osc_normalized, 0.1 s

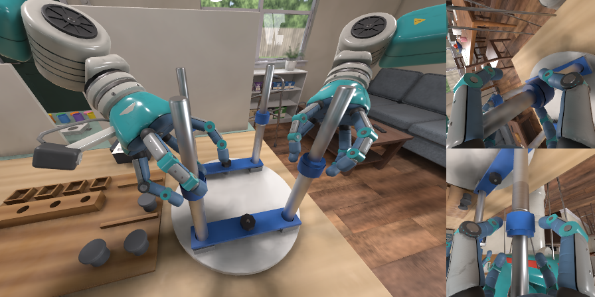R 323 -181 1019, -55 51 -66, -82 -21 53, 70, tips 0 -42 123, 42 0 123, 0 42 123, -42 0 123. L 310 1 1019, -42 -63 -66, -34 78 -53, 70, tips 0 42 123, 42 0 123, 0 -42 123, -41 0 123. Base. Head -8 36. Camera 163 -12 1171, 80 -11 -59, -14 -99 0

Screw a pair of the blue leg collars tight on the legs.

[0.000, 0.000, 0.000, 0.000, 0.000, 0.000, 0.22, 0.000, 0.019, 0.000, -0.025, 0.000, 0.000, 0.000, -0.025, 0.000, 0.025, 0.000, 0.000, 0.000, 0.000, 0.000, 0.000, 0.000, 0.000, 0.22, 0.000, -0.025, 0.000, -0.025, 0.000, 0.000, 0.000, 0.025, 0.000, 0.025, 0.000, 0.000, 0.000, 0.000, 0.000, 0.000, 0.000]
